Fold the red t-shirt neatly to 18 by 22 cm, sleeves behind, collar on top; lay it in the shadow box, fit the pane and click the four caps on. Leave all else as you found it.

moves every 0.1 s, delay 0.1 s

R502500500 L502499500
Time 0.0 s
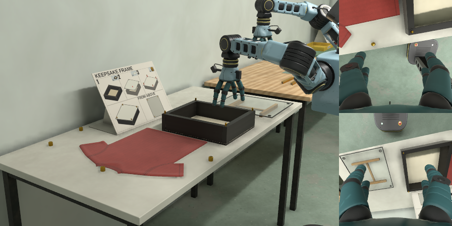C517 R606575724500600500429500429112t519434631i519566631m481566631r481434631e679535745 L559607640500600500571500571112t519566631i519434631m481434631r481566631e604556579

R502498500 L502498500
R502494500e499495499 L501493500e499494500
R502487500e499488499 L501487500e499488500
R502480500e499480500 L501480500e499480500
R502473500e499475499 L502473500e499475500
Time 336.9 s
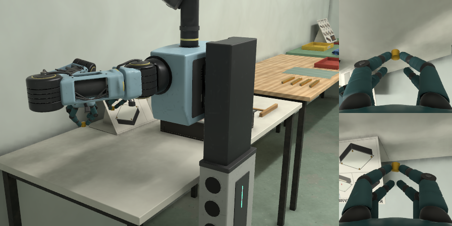C517 R440617665450571550429500429012t520486632i519514631m481510631r481490631e514596695 L421617610485591540406500465013t519514631i519485630m481474631r481526631e421566512

B490474500
B487467500
R503499501500499500500 B484461500
B482455501
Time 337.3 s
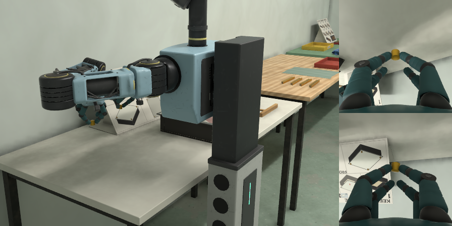C517 R451617672450571550429500429012t520486632i519514631m481510631r481490631e527596704 L432617618485591540406500465013t519514631i519485630m481474631r481526631e434566521

B480449501
B478444500
B476440500
B474437501
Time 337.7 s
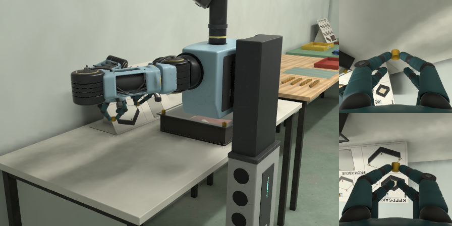C517 R471617685450571550430500429012t520486632i519514631m481510631r481490631e548596718 L452617630485591540406500465013t519514631i519485630m481474631r481526631e455566535

B473435501
B473433500
B473432500
B473432500
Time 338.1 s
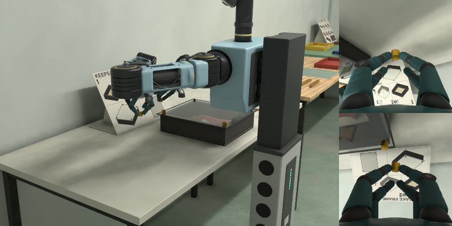C517 R496617701450571550430500429012t520486632i519514631m481510631r481490631e573596735 L477617647485591540407500465013t519514631i519485630m481474631r481526631e480566551

B473433501
B474435501
B475438500
B477441500
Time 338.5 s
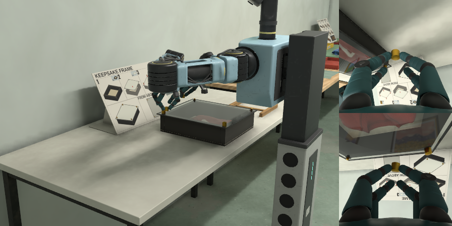C517 R521617718449571550430500428012t520486632i519514631m481510631r481490631e597596751 L502617664485591540407500464013t519514631i519485630m481474631r481526631e505566568

B478445500
B480450501
B482456500
B485463500
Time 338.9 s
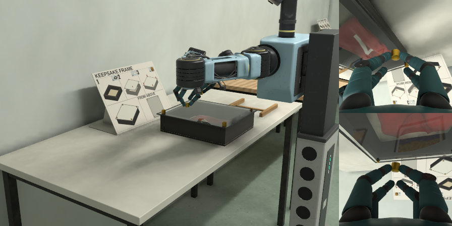C517 R539617731449571549430500428012t520486632i519514631m481510631r481490631e612596761 L520617676485591539407500464013t519514631i519485630m481474631r481526631e520566578

B488470500
B491476501
B493483500
B496491500
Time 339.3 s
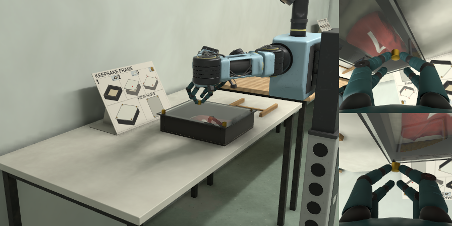C517 R552617739449571549430500428012t520486632i519514631m481510631r481490631e626596771 L533617684485591539407500464013t519514631i519485630m481474631r481526631e534566587

hold
hold
hold
hold
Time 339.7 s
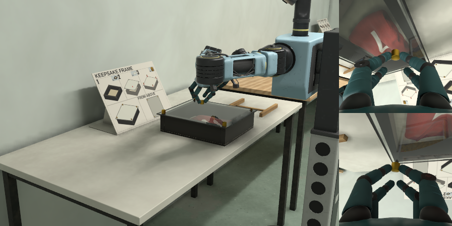C517 R553617740449571550430500428012t520486632i519514631m481510631r481490631e627596771 L534617685485591540407500464013t519514631i519485630m481474631r481526631e534566587

hold
R498500504500498500500 L514500506500502500500
R493501508500496500500 L524501511500504500500
R489502512500494500500 L533502516500506500500
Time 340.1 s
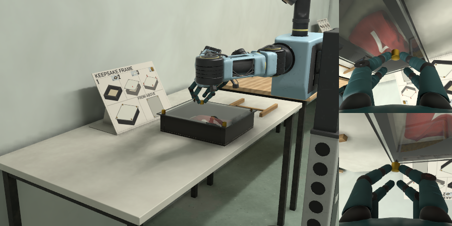C517 R552617740449571549431501428012t520486632i519514631m481510631r481490631e627595771 L536617686485591540406500465013t519514631i519485630m481474631r481526631e534567589

R488502513500493501500 L537502518500506500500
R488502513500493501500 L538502519500507500500
R488501513500493501500 L538502519500507500500
R487501512500493500500 L538503518500507500500
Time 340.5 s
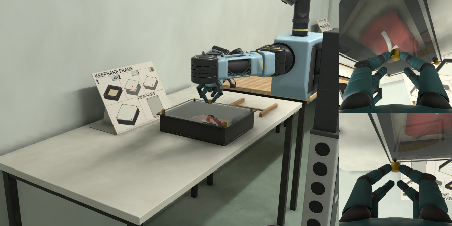C517 R548618744446570546436500423012t520486632i519514631m481510631r481490631e630594774 L547618691488591540404500471013t519514631i519485630m481474631r481526631e530568598

R487502513500493500500 L538503518500507500500
R487502513500493500500 L538503518500506500500
R488502513500493501500 L539502518500507500500e492499540
R488501513500493501500 L539502518500507500500
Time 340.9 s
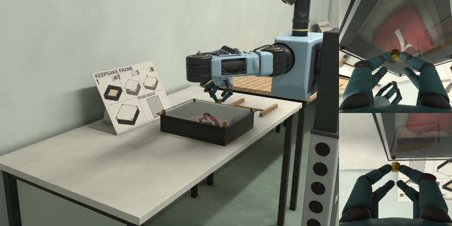C517 R544619748443571541442501419012t520486632i519514631m481510631r481490631e632593775 L558619697491591541402500478013t519514631i519485630m481474631r481526631e526568610

R488501513500493501500 L539502518501507500500
R487502512499493500500 L538502518501507500500
R487502512500493500500 L538503518500507500500
R487502512500493500500 L537503518500506500500
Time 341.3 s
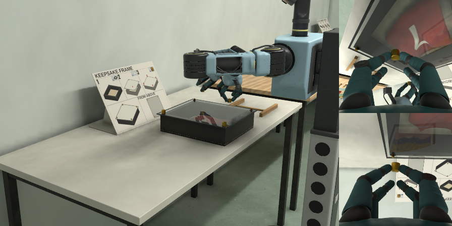C517 R540619751440571537448500415012t520486632i519514631m481510631r481490631e633593776 L569620702493591542401500485013t519514631i519485630m481474631r481526631e525568620

R487502512500493500500 L538503518500506500500
R487501512500493501500 L538502518500507500500
R488502512500494501500 L538502518500507500500
R490505510500495501500 L538502517501507499500
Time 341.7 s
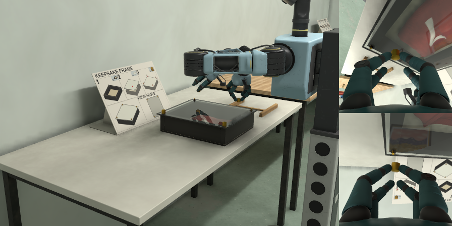C517 R535620755437571533454500411012t520486632i519514631m481510631r481490631e634592777 L580621709496591542400499491013t519514631i519485630m481474631r481526631e527570634

R491509508 L537504517501506499500
R493513506500498500500 L534511517
R494514504 L529517516500503500500
R496511503 L520515512
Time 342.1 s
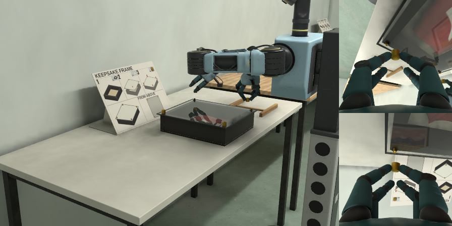C517 R531623759436571530458500409012t520486632i519514631m481510631r481490631e634593777 L593623715499591542400500498013t519514631i519485630m481474631r481526631e532572650

hold
hold
hold
L500500499501500500500
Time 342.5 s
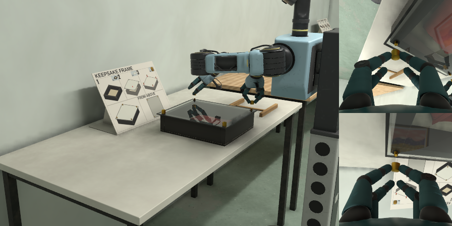C517 R531626759436571529458500409012t520486632i519514631m481510631r481490631e634593777 L597626718499591542400500499013t519514631i519485630m481474631r481526631e533573653

hold
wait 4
R500499498
L500500498
hold
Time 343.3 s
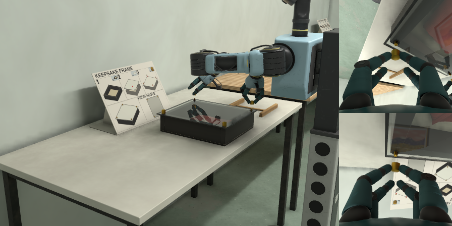C517 R531626759436571529458500409012t520486632i519514631m481510631r481490631e634593777 L597626718499591542400500499013t519514631i519485630m481474631r481526631e533574653

hold
hold
hold
R501500498502500500500 L500501498
R501502498504500499500 L500503498
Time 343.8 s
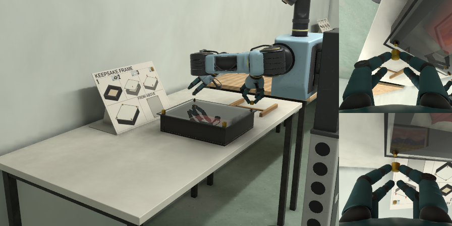C517 R530626759436570530458500409012t520486632i519514631m481510631r481490631e634593777 L596627717499591542400500499013t519514631i519485630m481474631r481526631e533574653

R502503497506500499500 L500504498500500499500
R502504497507500499500 L500505498
R502505497507500499500 L500505498
R502505497506500499500 L501505499
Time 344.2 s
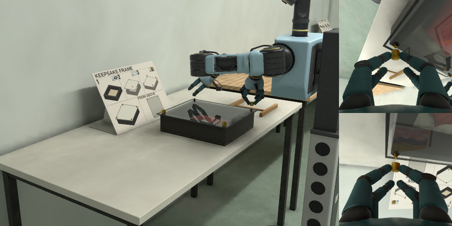C517 R531627759436569534459506409012t520486632i519514631m481510631r481490631e633593776 L596628717500591542400500499013t519514631i519485630m481474631r481526631e533574652

R501504498 L501505499
R501503499 L501504499
hold
R501501499
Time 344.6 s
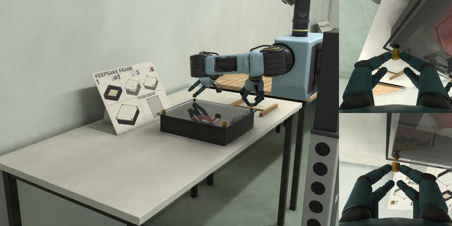C517 R531628758437568537459510410012t520486632i519514631m481510631r481490631e632594775 L596629717500591542400501499013t519514631i519485630m481474631r481526631e533575652

hold
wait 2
R501499499501500500500 L500501499
R501500499 L500502499500500501500
R501501499
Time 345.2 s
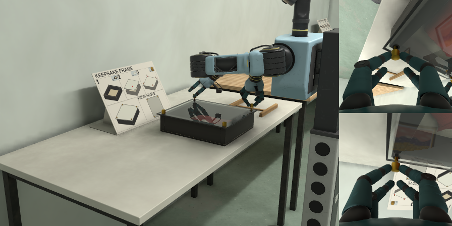C517 R531629758437568537459510410012t520486632i519514631m481510631r481490631e632594775 L596630717500591542400500499013t519514631i519485630m481474631r481526631e533575652

R501502499 L500502499
R501502499 L500502499
L501502499
R500501499 L501502499
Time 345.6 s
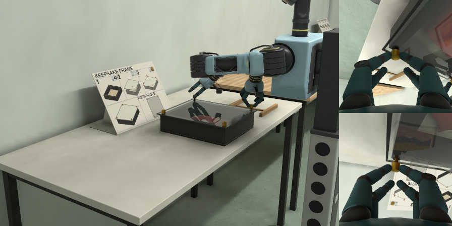C517 R531629758437568537459511410012t520486632i519514631m481510631r481490631e633594775 L596631717499591542400500499013t519514631i519485630m481474631r481526631e533576652

R500502499 L501502500
L500502500
R501502499 L500502500
L501502499
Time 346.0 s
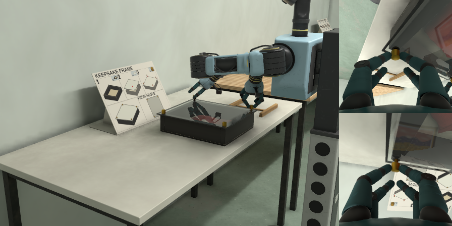C517 R531630758437568537459511410012t520486632i519514631m481510631r481490631e632595775 L596632717499591542400500499013t519514631i519485630m481474631r481526631e533576652

R501502499 L501502499
L501502499
R500502499 L500502499
hold
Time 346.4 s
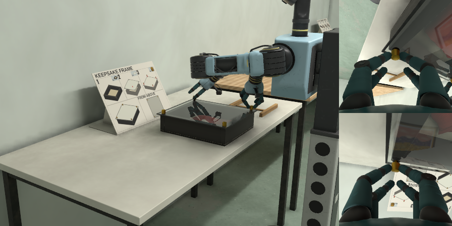C517 R531631758437568537459511410012t520486632i519514631m481510631r481490631e633595775 L596632717499591542400500499013t519514631i519485630m481474631r481526631e533577652

R501501498 L500502499
R501501498
R501501499 L501502499
R501501499
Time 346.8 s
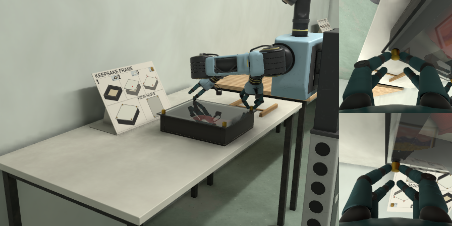C517 R531631758437568537459511410012t520486632i519514631m481510631r481490631e633595775 L596633717499591542400500499013t519514630i519485630m481474631r481526631e533577652

hold
hold
hold
Rt500493500i500507500
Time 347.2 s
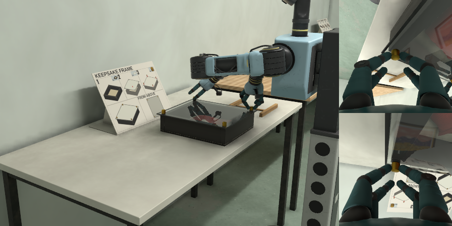C517 R531632758437568537459511410012t520486632i519514631m481510631r481490631e633595775 L596633717499591542400500499013t519514630i519485630m481474631r481526631e533577652

Rt500488499i500510499
Rt500484499
Rt500496500i500505500
Rt499504500i500499501
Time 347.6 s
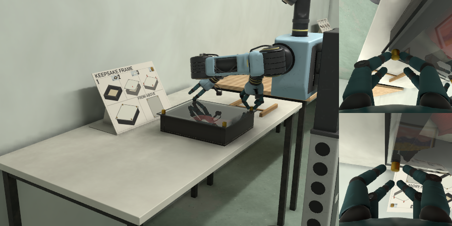C517 R531632758437568537459511410034t519472631i519523630m481510631r481490631e633595775 L596633717499591542400500499013t519514630i519485630m481474631r481526631e533577652

Rt499508500
Ri500497501
hold
hold
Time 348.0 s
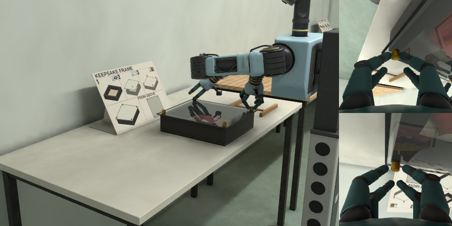C517 R531632758437568537459511410024t519480631i519520631m481510631r481490631e633595775 L596633717499591542400500499013t519514630i519485630m481474631r481526631e533577652

hold
Lt500507500i500493500
Lt500511500i500490500
Lt500513499i500490499
Lt500504500i500496500
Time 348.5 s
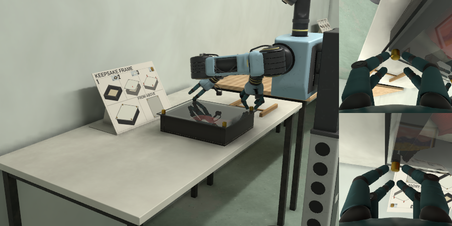C517 R531632758437568537459511410023t519480631i519520631m481510631r481490631e633595775 L596633717499591542400500499030t519524630i519478630m481474631r481526631e533577652

Lt500497501i500502501
Lt500494501
Li500503501
Li500502500
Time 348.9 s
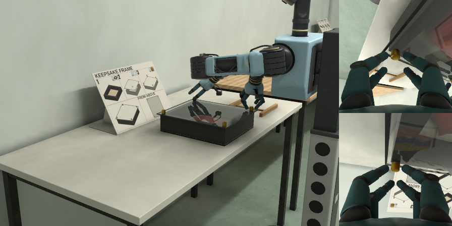C517 R531632758437568537459511410023t519480631i519520631m481510631r481490631e633595775 L596633717499591542400500499024t519520631i519480631m481474631r481526631e533577652

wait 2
R500497500499500498500 L500496499499500500500
R499494500497501495500 L500492499497500500500
R498491501494501490500e487487499 L500490500495500500500
R497489501491501486500 L500489501494500500500
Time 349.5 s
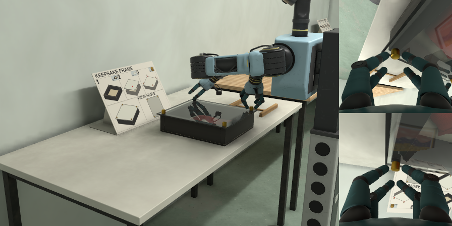C517 R531631758439570536459510410023t519480631i519520631m481510631r481490631e631594775 L596632717500591541400500499024t519520631i519480631m481474631r481526631e533576653

R497489502488501483500 L501490501493500500500
R497490502487501482500 L501491501492500500500
R498492505487501482500 L498492501492500500500
R498494507487501482500 L494494501492500500500
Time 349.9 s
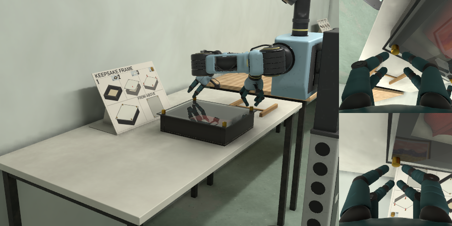C517 R530628759453584527459507409023t519480631i519520631m481510631r481490631e625589773 L596629717499594533400500499024t519520631i519480631m481474631r481526631e535574655

R499496511487501482500 L491497501492500500500
R500499513488501482500 L489499501492500500500
R502501512489501484500 L489501501493500500500
R502503510491501487500 L490503500494500500500
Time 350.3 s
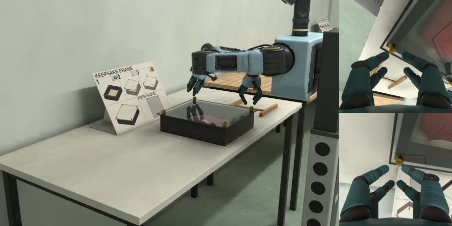C517 R530628763471595515459502409023t519480631i519520631m481510631r481490631e619586770 L593628718500597525400500499024t519520631i519480631m481474631r481526631e535573656

R502504507494501491500 L493504500
R502504504 L496504499
R501503501
L500502499
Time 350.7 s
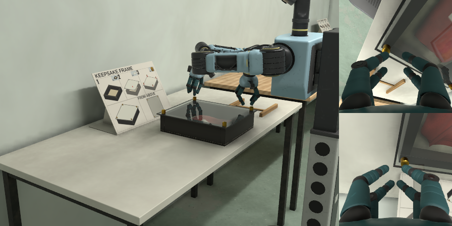C517 R531629765481598509458500409023t519480631i519520631m481510631r481490631e617585769 L591629718500598521400500499024t519520631i519480631m481474631r481526631e535573656

R501500499500500500500
R501500499
hold
hold
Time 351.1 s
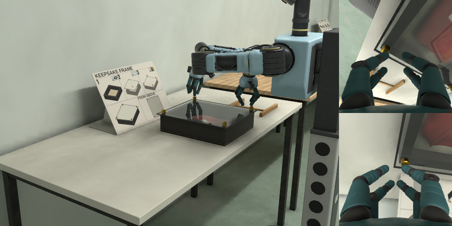C517 R531630765481598509458500409023t519480631i519520631m481510631r481490631e617585769 L591630718500598521400500499024t519520631i519480631m481474631r481526631e535573656

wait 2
R501502499
R501504499
R501506499
R501507500
Ri500501501
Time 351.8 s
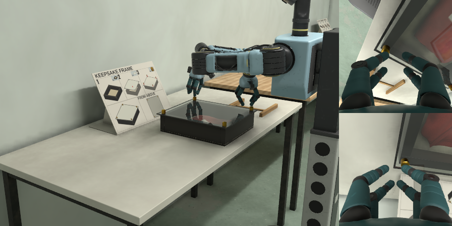C517 R531630765481598509458500409022t519480631i519519630m481510631r481490631e617585769 L591630718500598521400500499024t519520631i519480631m481474631r481526631e535573656

Ri500503502
R501507500i500504503
Ri500505503
hold
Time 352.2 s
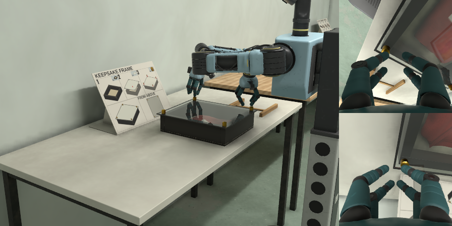C517 R531631765481598508458499409022t519480631i519518631m481510631r481490631e617585768 L591630718500598521400500499024t519520631i519480631m481474631r481526631e535573655

R501507500i500506503
hold
Ri500507503
Ri500508503
R501508501i500509503
hold
Ri500510503
R501508500
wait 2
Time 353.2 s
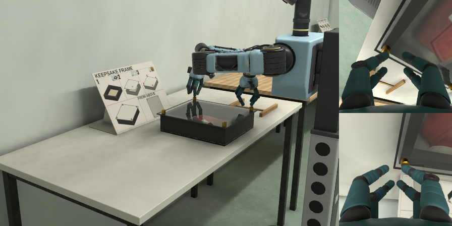C517 R531631765481598508458499409023t519480631i519519631m481510631r481490631e617585768 L591630718500598521400500499024t519520631i519480631m481474631r481526631e535573656

L500501500
L500503500
Ri500509503 L500506500
L500507500
L499508500
Ri500508503 L499507500i500499502
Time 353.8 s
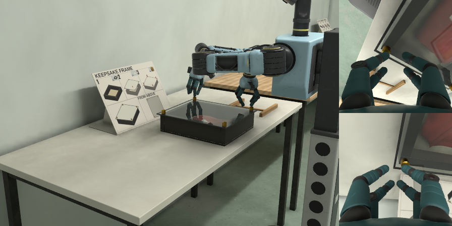C517 R531631765481598508458499409023t519480631i519519631m481510631r481490631e617585768 L591631718500598521400500499022t519520631i519481630m481474631r481526631e535574655

L499506500
Li500500503
Li500500503
hold
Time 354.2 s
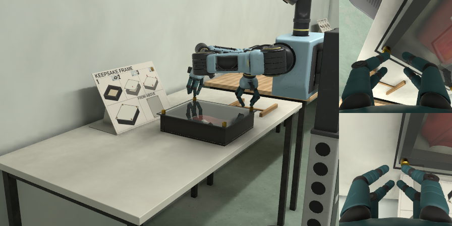C517 R531631765481598508458499409023t519480631i519519631m481510631r481490631e617585768 L591631718501598520400501499021t519520631i519483631m481474631r481526631e535574655

Li500499503
L498506500i500497503
Li500495503
L498506500i500493503
Li500491502
Ri500509503 Li500490502
Li500489502
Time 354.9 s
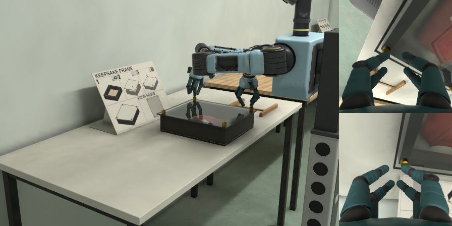C517 R531631765481598508458499409022t519480631i519519631m481510631r481490631e616585768 L591631718501598520400501499023t519520631i519481631m481474631r481526631e535574655

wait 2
Ri500510503 Li500493503
Li500495503
L500507500i500498503
Li500499503
